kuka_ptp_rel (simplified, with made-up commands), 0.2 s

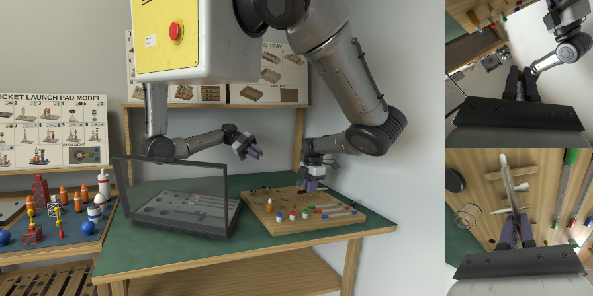R joints 41 23 -74 75 47 -73 79, 491 -123 68, 1 1 -100, -45 -89 -1, 11. L joints -7 3 -8 107 71 -85 61, 350 41 205, 1 -94 -35, 75 -22 62, 10. Torso joints 716. Base. Camera -369 -477 422, 69 69 -22, 71 -70 2

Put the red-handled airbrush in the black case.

R: PTP_REL {A1 2.19, A2 4.73, A3 -3.11, A4 9.20, A5 0.07, A6 1.83, A7 -9.20}
R: GRIP(0.0)
L: PTP_REL {A1 -0.04, A2 0.03, A3 0.01, A4 0.19, A5 0.00, A6 -0.06, A7 0.16}
L: GRIP(0.2)
SET_torso({t1 -0.9})
